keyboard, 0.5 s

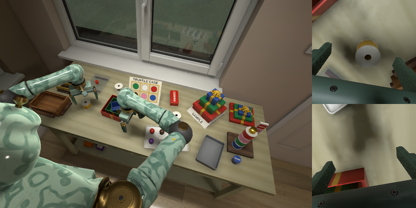R -101 778 467, 1 100 -1, -35 -1 -94, 110. L -370 772 605, 0 100 -1, -93 0 -37, 110. Base. Camera 853, 4 79 61, 100 -6 0

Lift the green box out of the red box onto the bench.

R> a71 r15 w57 x93
